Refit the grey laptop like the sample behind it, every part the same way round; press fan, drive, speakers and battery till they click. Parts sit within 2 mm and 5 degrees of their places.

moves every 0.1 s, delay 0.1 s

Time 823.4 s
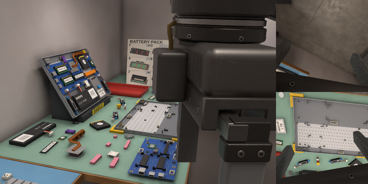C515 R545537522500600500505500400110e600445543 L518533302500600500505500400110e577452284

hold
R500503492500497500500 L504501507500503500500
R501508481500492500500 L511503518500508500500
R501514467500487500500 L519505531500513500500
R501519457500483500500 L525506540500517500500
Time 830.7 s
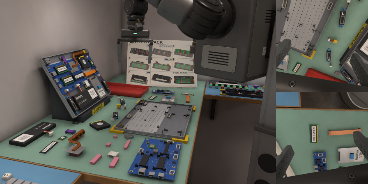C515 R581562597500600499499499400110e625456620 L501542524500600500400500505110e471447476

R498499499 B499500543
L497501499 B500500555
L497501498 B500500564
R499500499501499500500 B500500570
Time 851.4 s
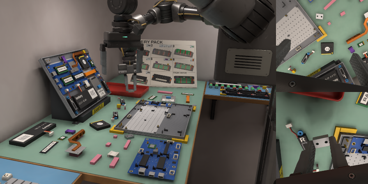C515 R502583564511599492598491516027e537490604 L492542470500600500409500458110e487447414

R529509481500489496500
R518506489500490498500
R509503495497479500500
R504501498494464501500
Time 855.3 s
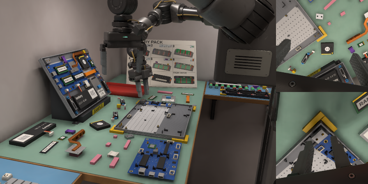C515 R512586557517598495583488555032e535491602 L491542470500600500409500458110e487447414

R494497495508545499521e496493495
R484490487506530502500e490488486
R471488478504519505500e484490476
R460492471504516507500e479497468
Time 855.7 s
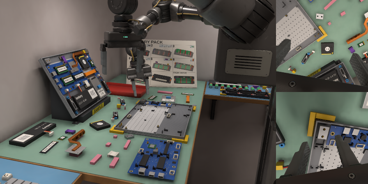C515 R507583553513599496599488510053e532488598 L492542470500600500409500459110e487447414

R457500468504517507500e477503464
R457506468504517508500
R465509474503514507500
R476508482501509505500
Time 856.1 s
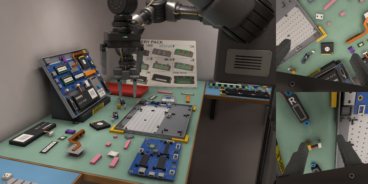C515 R491585540503600500599497488053e524490584 L491542470500600500409500458110e487447414

R487505491500505503500
R495502496
hold
hold
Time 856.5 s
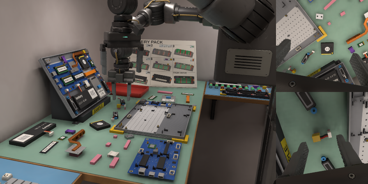C515 R487586538500600499599500483053e522492581 L492542470500600500409500459110e487447414

hold
R500507501501500500500
R500513501
R501515501
R500512501500500501500
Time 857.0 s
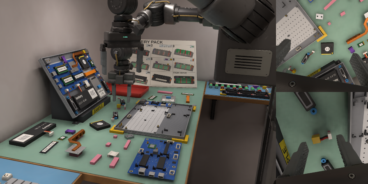C515 R487589538500600500599500483053e522494580 L492542470500600500409500458110e487447414

R500508500
R500505500
R500502500
hold
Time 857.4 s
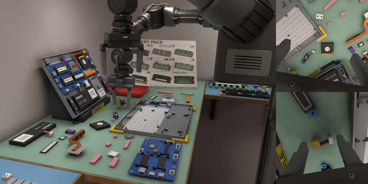C515 R487592538500600500599500483053e522496580 L492542470500600500409500458110e487447414

hold
R500500500500500500482
hold
hold
hold
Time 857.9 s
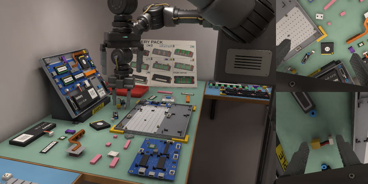C515 R487593538500600500599500483039e522496580 L492542470500600500409500458110e487447414

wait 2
R501498500500500500495
R501494500
R500488500
R500482500
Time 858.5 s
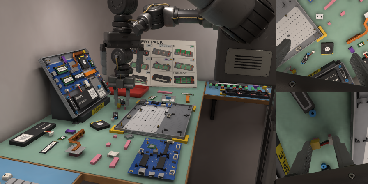C515 R487591538500600500599500483039e522495580 L491542470500600500409500458110e487447414

R506479503500501500500
R517478508500502500500
R530484514500504499500
R540492518500505499500e517491531
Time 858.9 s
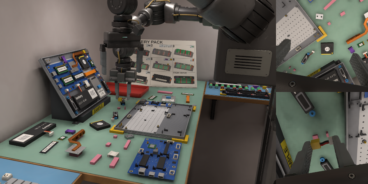C515 R491583540499600500598501481039e525490586 L491542470500600500409500458110e487447414

R544501521500505499500
R543507520499505499500
R536510516499504499500
R525508510500503500500
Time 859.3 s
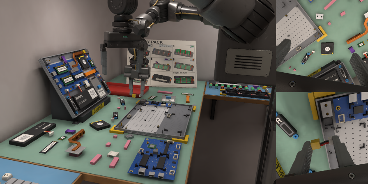C515 R508584548500600500597500475039e532490599 L492542470500600500409500458110e487447414

R514505506500502500500
hold
hold
hold
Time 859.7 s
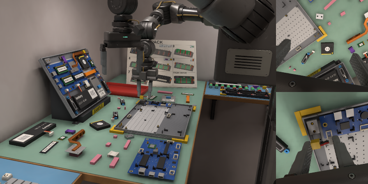C515 R513586550500600500596500472039e534491601 L492542470500600500409500458110e487447414

R500506500
R500512501499499500500
R500513501
R500509501
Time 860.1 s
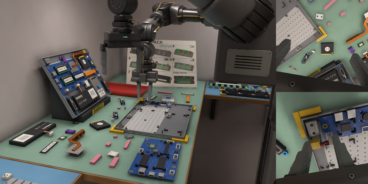C515 R513589551500600499596500473039e534494602 L492542470500600500409500458110e487447414

R500506501
R501505500
R500504500
R501504500
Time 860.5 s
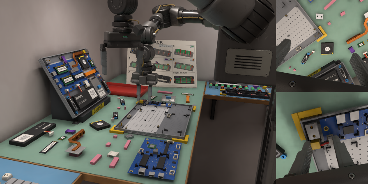C515 R513591551500600499596500473039e534496602 L492542470500600500409500458110e487447414

R500503501
hold
hold
hold
R500500501500500500510 L500500500500517500500
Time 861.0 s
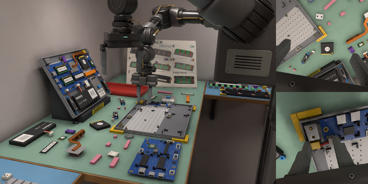C515 R513592551500600498596500473039e534497602 L492542470500600500409500458110e487447414

R500499501500500500505 L500500500500534500500
R500496501 L500500500500544500500
R500492500 L500500501500545500500e502497501
R500487499 L501500500500545500500
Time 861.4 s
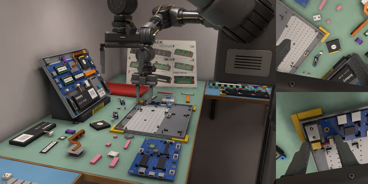C515 R513591551500600498596500473044e535496602 L491542470500600500400500502110e487447414

R502484501 L501502499500542500460
R508482508500496500500 L503514497500532500460
R514483516500492500507e514483515 L505529496500522500460
R521489525500487500500 L507545494500518500460
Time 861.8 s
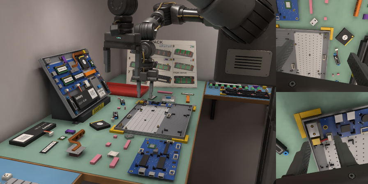C515 R514585553500600499597500476044e538490605 L492545469500600500414500550086e485450415

R526495531500484500500 L509554493500519500460e482536511
R529500534500483500500 L510560492500520500470e482541512
R529500535501483500500 L510559492500520500500e484545513
R529498535501483500500 L510557492500519500500e485547509
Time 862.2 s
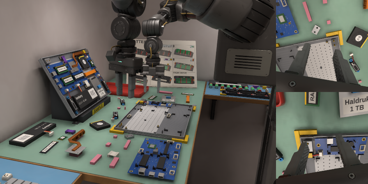C515 R524583565500600499600500497051e549488617 L496567467500600500430500571034e478466419

R529496534501483500500 L508551492501517500500e489543506
R527495532500484500500 L506538494501513501500e493533505
R525496529500485499500 L504524496500508501500
R519497521500489499500 L502511499500504500500
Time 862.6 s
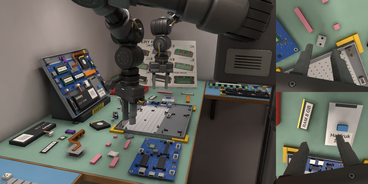C515 R535581578500600499598501520051e564487627 L499585464500600500446500584034e475480421

R512498514501493500500 L501504499
R505498506501497500500
hold
hold
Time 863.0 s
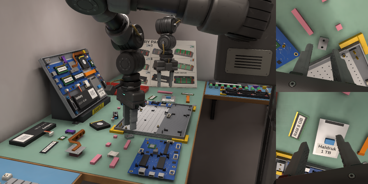C515 R539581583500600500596500529051e569487630 L499587464501600500448500586034e474481421

hold
hold
L500509501500500501500
R500500500 L500518501
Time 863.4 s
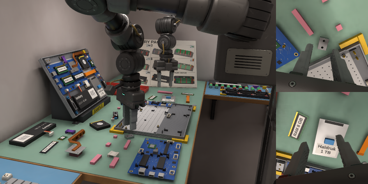C515 R539581583500600500596500528051e569487629 L499587464500600500448500585034e474482421

L500521501
L499517501e498519499
L500512501e499519498
L500507501e499515496
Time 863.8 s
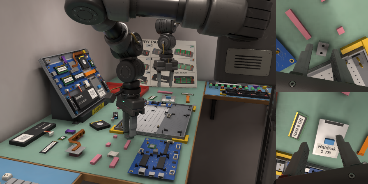C515 R539581583500600500596500528051e569487630 L499594465500600500448500586034e474490422

L500503500
hold
hold
L500500500500500500481
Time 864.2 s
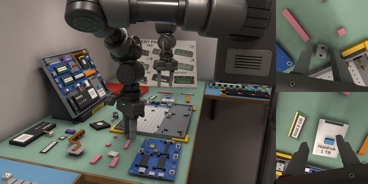C515 R539581583500600500596500528051e569487630 L499596465500600500448500586034e473492421

hold
hold
hold
L500499499
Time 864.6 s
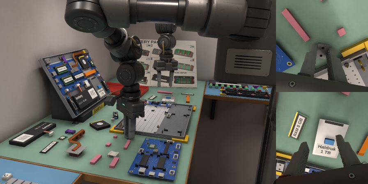C515 R539581583500600500596500528051e569487630 L499596465500600500448500586020e473492421

L500494499500500500494
L500489500
L500481500
L500476501500499500500
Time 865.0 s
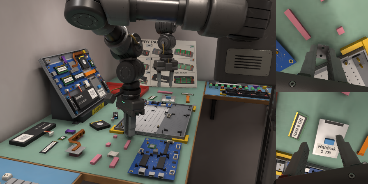C515 R539581583500600500596500528051e569487630 L499592465500600500448500585020e474488421

L499479503500495500500
L497487507500491500500
L495491510500486500500
L493491513500483500500
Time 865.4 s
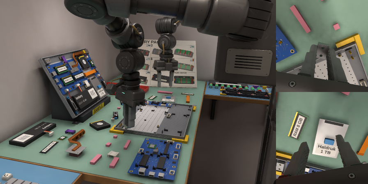C515 R539581583500600500596500528051e569487630 L498585467500600500439500579020e474483421

L493493514500481500500
L493497514500481500500
L493502514500481500500
L493504514500481500500e500502511
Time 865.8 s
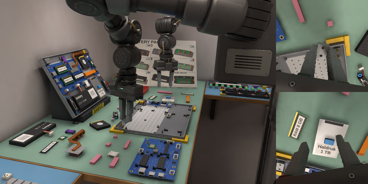C515 R539581583500600500596500528051e569487630 L495584472500600500421500561020e474483425

L493505514500481500500e500503511
L493504515501482500500e501504511
L494504514501483500500
L494504512500484500500
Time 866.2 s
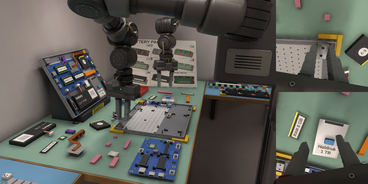C515 R539581583500600500596500528051e569487630 L492586478500600500408500539020e474484429

L496503508500488500500
L497502505500492500500
hold
hold
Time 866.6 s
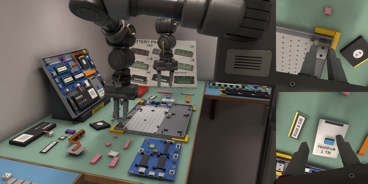C515 R539581583500600500596500528051e569487630 L490587480500600500404500527020e474485431

hold
L500505501
L500510502
L500512502
L500509501
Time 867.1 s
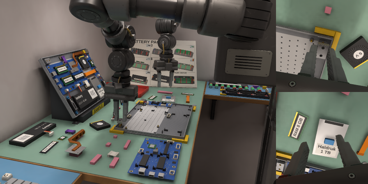C515 R539581583500600500596500528051e569487630 L490589481500600500404500527020e474488432

L500507500
L501505500
L501504500
L500503500
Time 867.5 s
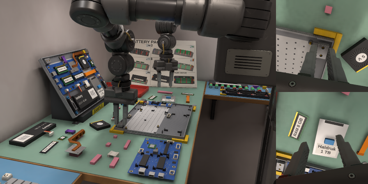C515 R539581583500600500596500528051e569487630 L490592481500600500404500527020e474490432

L500502500
L500502500
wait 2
L500502500500500500510
L500502500500500500505
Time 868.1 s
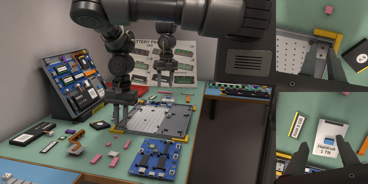C515 R539581583500600500596500528051e569487630 L490592481500600500404500527020e474490432

hold
hold
L499499500
L499495500
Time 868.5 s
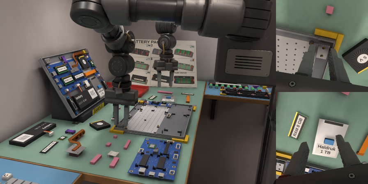C515 R539581583500600500596500528051e569487630 L491592481500600500404500527025e474490432

L499489500
L500484500
L500485500
L500491500
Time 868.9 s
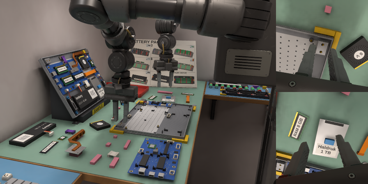C515 R539581583500600500596500528051e569487630 L490587481500600500404500527025e474486431

hold
hold
hold
hold
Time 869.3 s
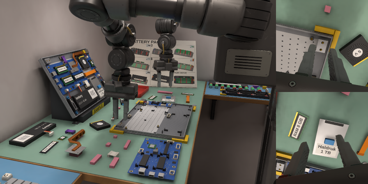C515 R539581583500600500596500528051e569487630 L490586481500600500404500527025e474486431

R500496500e500495500 L501496500e501493502
R500490500e500489500 L500490500e501487502
R500482500e501482500 L500482500e500481501
R501476500e501477500 L500476500e500477500
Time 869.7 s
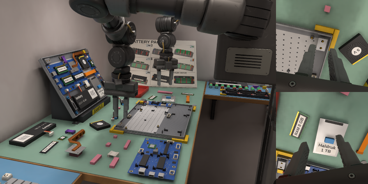C515 R539577583500600500596500528051e569483629 L490583481500600500404500527025e475481431

R501474500e501476500 L501474500e500476500
R501475499e501476500 L501475500e500476500
R500479499e500479500 L500479499e500479500
R500480500e500480500 L500480500e500480500
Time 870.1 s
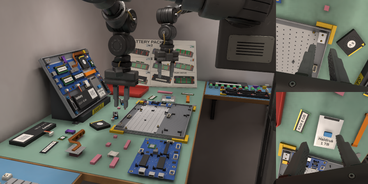C515 R539567583500600500596500528051e569474630 L490573481500600500404500527025e475472431

R500481500e500480500 L500480500e500481501
R500480500e500480500 L500480500e500480501
R500479500e500479500 L500480500e500480501
R500479500e500479500 L500480500e500480501
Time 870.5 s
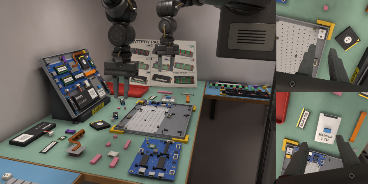C515 R539559583500600500596500528051e569466630 L490565481500600500404500527025e475464431

R500479500e500479500 L500479500e500479500
R500479500e500479500 L500479499e500479500
R500479500e500479500 L500479499e500479500
R500484499e499482500 L501483500e499483501
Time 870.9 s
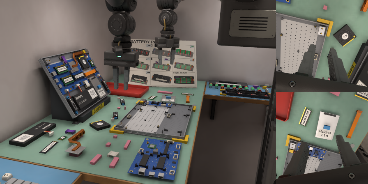C515 R539551584500600500596500528051e569457630 L490556481500600500404500527025e475455431

R500490499e499489500 L500490500e500489503
R500497500e499496500 L500497500e500496501
hold
hold
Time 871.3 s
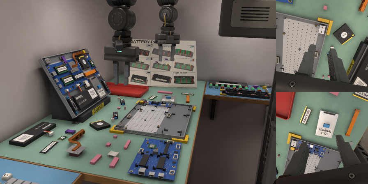C515 R539549583500600500596500528051e569455629 L490554481500600500404500527025e474453432

hold
hold
L506505489
L512511478500499500504
L518518466
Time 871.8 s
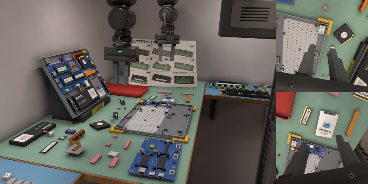C515 R539549584500600500596500528051e569455629 L492555479500600500404500527025e474454429

R500499499 L522522460
L524524456
L525524455500499500500
L524523455e501522470
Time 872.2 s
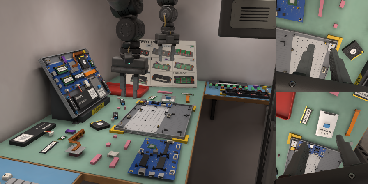C515 R539548583500600500596500528051e569455630 L500564463500600500403500526029e473463418

L524523456e503528466
L524524456499499500500e506537460
L525524456e509539457
L524523456500499500500e516539451
